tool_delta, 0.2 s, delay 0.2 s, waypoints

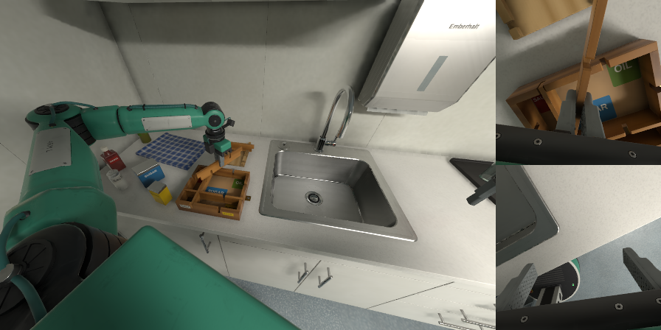R 610 339 213, 0 100 0, 87 0 -49, 110. L -115 456 510, 1 100 0, 72 -1 -69, 7. Base. Camera 556, 0 68 74, 100 0 0

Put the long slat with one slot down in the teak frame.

R500501500500500500500 L472514497500499565493 B500500500
